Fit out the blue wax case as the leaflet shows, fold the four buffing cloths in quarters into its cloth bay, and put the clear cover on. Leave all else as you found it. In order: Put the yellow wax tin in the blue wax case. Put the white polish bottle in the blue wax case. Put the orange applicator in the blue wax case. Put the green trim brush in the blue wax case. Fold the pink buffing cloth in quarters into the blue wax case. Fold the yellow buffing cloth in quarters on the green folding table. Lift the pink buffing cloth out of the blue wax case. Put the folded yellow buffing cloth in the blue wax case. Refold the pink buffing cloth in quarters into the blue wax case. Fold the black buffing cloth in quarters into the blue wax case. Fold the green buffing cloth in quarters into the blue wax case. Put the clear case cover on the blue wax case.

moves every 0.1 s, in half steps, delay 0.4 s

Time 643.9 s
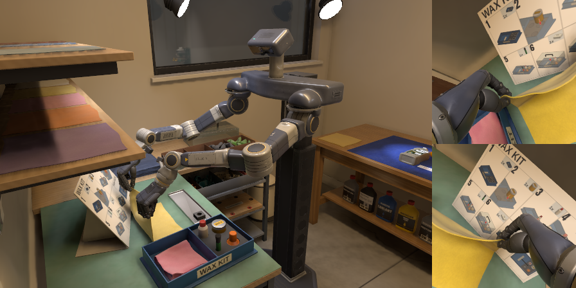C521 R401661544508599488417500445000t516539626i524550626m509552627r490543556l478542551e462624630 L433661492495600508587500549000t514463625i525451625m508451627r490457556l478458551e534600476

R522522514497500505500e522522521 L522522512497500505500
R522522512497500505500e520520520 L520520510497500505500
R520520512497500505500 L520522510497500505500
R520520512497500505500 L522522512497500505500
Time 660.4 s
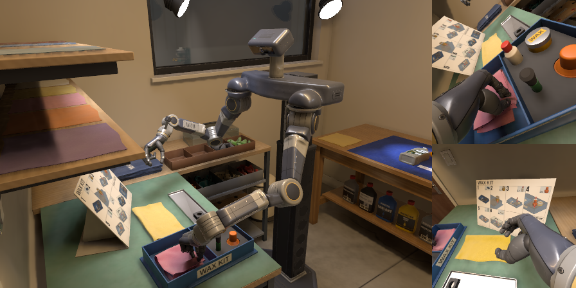C521 R426641569526571434407500463036t515521624i524573626m506572626r490540566l478539559e492642657 L480684464498600502559503419002t515464624i522450626m506444623r490459558l479460552e558633479

L494464499502490500500t501480493r499499499
L492464498500490500500
L492464498500490500500i494510496m500506498
L492464500500492502500r500499500
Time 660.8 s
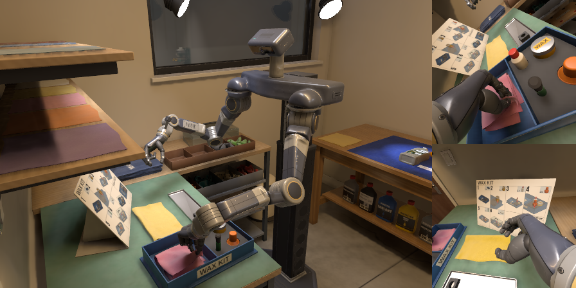C521 R426641569526571434407500463036t515521624i524573626m506572626r490540566l478539559e492641657 L479677464498600502562503421001t516463624i526451625m506444623r490458556l478459551e559631477

L494468501500492502500m500506497
L494468501500490500500t503480492i495511495
L492464498502490500500
L492464498502490500500
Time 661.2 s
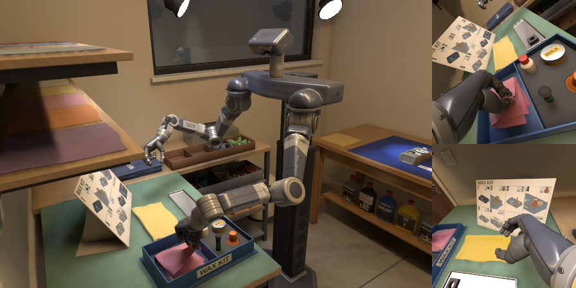C521 R426641569526571434407500463036t515521624i524573626m506572626r490540566l478539559e492641656 L476669463498600503568504426001t515463624i526451625m506444624r489457556l478458551e559630477

L492464500500490500500i496512495
L492462500500490502500
L494464501500492502500
L496474499500494500500
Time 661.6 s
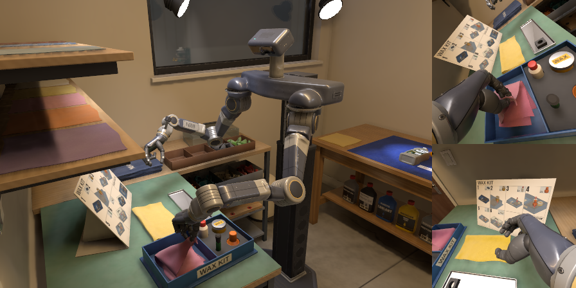C521 R426641569526571434407500463036t515521624i524573626m506572626r490540566l478539559e492641656 L474662463497600503573505431000t514463624i524450625m506444624r490457556l478458551e558628476

L498484500500496500500
L500492500
L502496500500498500500
hold
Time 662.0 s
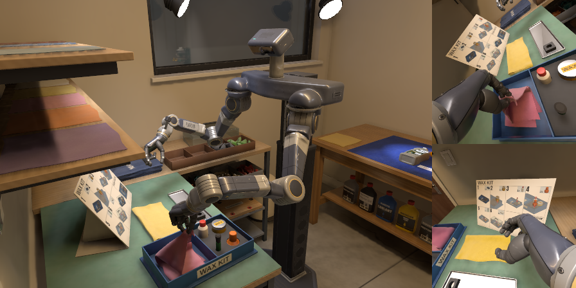C521 R426641569526571434407500463036t515521624i524573626m506572626r490540566l478539559e492641657 L472655463496600503577505437000t514463624i525451625m506444624r490457556l478458551e558627475

hold
L502486502500496502500
L502472502502490502500e506492491
L500456500502486502500e506490489
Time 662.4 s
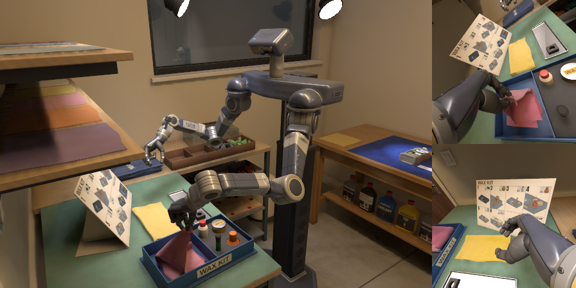C521 R426641569526571434407500463036t515521624i524573626m506572626r490540566l478539559e492641657 L472653463496600503578505438000t514463624i525451625m506444624r490457556l478458551e557627475

L500446500500482502500
L500440502502478502500
L500438502502478502500
L500440502502480502500
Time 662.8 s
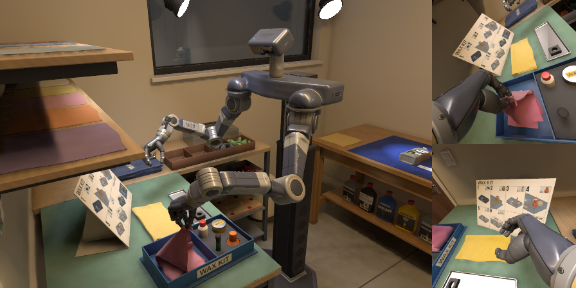C521 R426641569526571434407500463036t515521624i524573626m506572626r490540566l478539559e492642657 L472648463495600503582506443000t514463624i525451625m506444624r490457556l478458551e559626473

L500442502502480502500
L500442502502480502500
L500440502500480502500
L499440504500478502500
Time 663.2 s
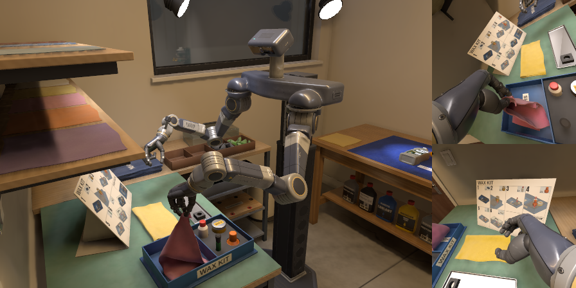C521 R426641569526571434407500463036t515521624i524573626m506572626r490540566l478539559e492642657 L471637463493600503589508455000t513463624i525451625m506444624r490457556l478458551e559624472

L499440506502476502500e496476489
L500444508502476502500e496474489
L500444508500476502500
L502444511500474502500
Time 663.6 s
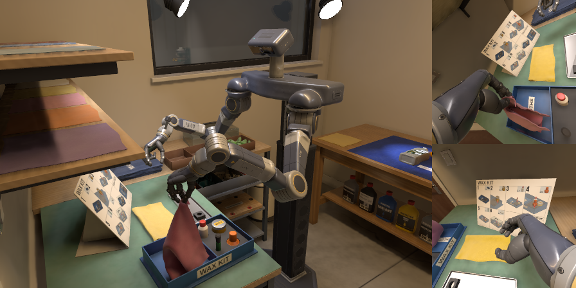C521 R426641569526571434407500463036t515521624i524573626m506572626r490540566l478539559e492642657 L471624463491600502595509470000t513463624i525451625m506444624r490457556l478458551e558620470

L502444513499472504500
L499444514499472504500
L499444514500472502500
L502442513500472502500
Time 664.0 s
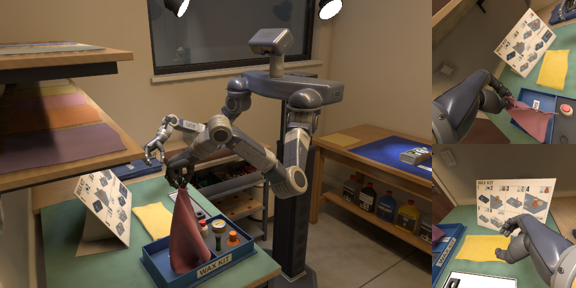C521 R426641569526571434407500463036t515521624i524573626m506572626r490540566l478539559e492641656 L470612465489599501599511488000t513462624i525452625m506444624r490457556l478458551e557615468

L502444513500472502500
L498450518499472504500
L497460524500472502500e478464500
L493474535500472500500e475468503
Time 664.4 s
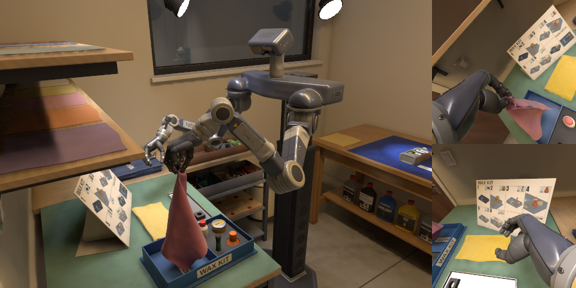C521 R426641569526571434407500463036t515521624i524573626m506572626r490540566l478539559e492641656 L470600467487599498599513510000t512462624i525452625m506444624r490457556l478458551e553608467

L490486543500472500500
L486496548502472500500
L486500552502472498500
L486500552500472498500
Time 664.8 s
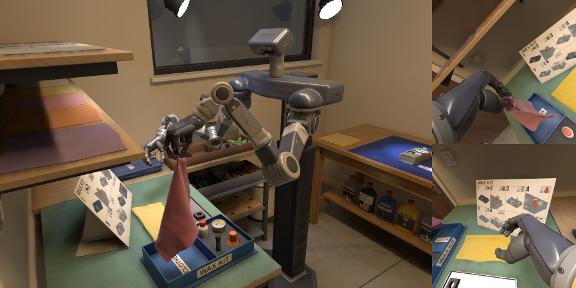C521 R426641569526571434407500463036t515521624i524573626m506572626r490540566l478539559e492642657 L469590471486599495594515530000t512462624i525452625m506443624r490457556l478458551e548601467

L486500552500472498500
L485500554500472498500
L485500554500472498500e462466525
L484502552500472498500e467456524
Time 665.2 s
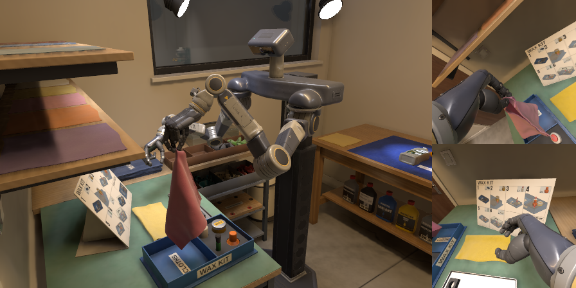C521 R426641569526571434407500463036t515521624i524573626m506572626r490540566l478539559e492642657 L465589483488599493584514552000t512462624i525452625m506443624r490457556l478458551e540597471

L484500552502472498500e466452528
Re496498499 L486500552502472498500e468448530
L486500552500472500500e476434528
L486500552500472500500e482422529
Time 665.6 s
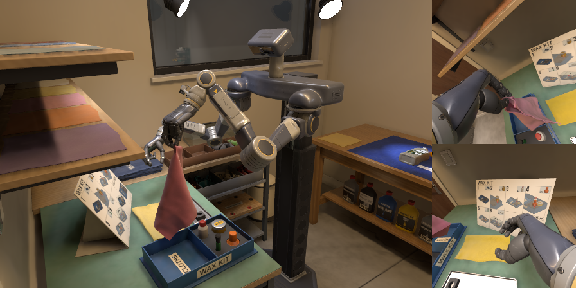C521 R426641569526571434407500463036t515521624i524573626m506572626r490540566l478539559e492641657 L461590493491599492573513567000t511462624i525452625m506443624r490457556l478458551e531590477

L486500552502472498500e477422542
L486500552502472498500t506481493e478428551
L486500550502472500500e479436557
L490498539502478500500e484454548
